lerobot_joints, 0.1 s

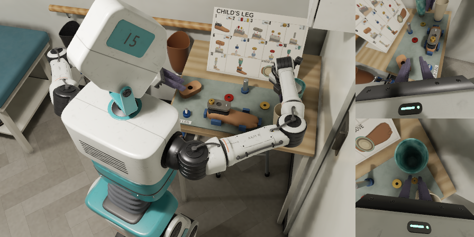R joints 86 44 -91 71 -103 76 53, 620 -349 85, 22 -10 -97, -42 -91 0, 22. L joints 67 53 -74 128 -122 55 27, 462 58 146, 45 -54 -71, -77 -64 0, 32. Torso joints 375. Base. Camera -400 -527 1285, 49 35 -80, 51 -86 -7
{"right_j1.pos": 85.8, "right_j2.pos": 43.9, "right_j3.pos": -91.1, "right_j4.pos": 70.7, "right_j5.pos": -102.6, "right_j6.pos": 76.5, "right_j7.pos": 53.4, "right_grip.pos": 17, "left_j1.pos": 66.7, "left_j2.pos": 52.9, "left_j3.pos": -74.5, "left_j4.pos": 128.1, "left_j5.pos": -122.0, "left_j6.pos": 54.9, "left_j7.pos": 27.3, "left_grip.pos": 25, "t1.pos": 374.8, "forward.pos": 0.0, "left.pos": 0.0, "turn_left.pos": 0.0}

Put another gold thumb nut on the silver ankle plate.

{"right_j1.pos": 86.9, "right_j2.pos": 41.7, "right_j3.pos": -90.8, "right_j4.pos": 71.9, "right_j5.pos": -102.8, "right_j6.pos": 78.4, "right_j7.pos": 56.5, "right_grip.pos": 12, "left_j1.pos": 66.7, "left_j2.pos": 52.9, "left_j3.pos": -74.4, "left_j4.pos": 128.1, "left_j5.pos": -122.0, "left_j6.pos": 54.9, "left_j7.pos": 27.3, "left_grip.pos": 25, "t1.pos": 374.8, "forward.pos": 0.0, "left.pos": 0.0, "turn_left.pos": 0.0}
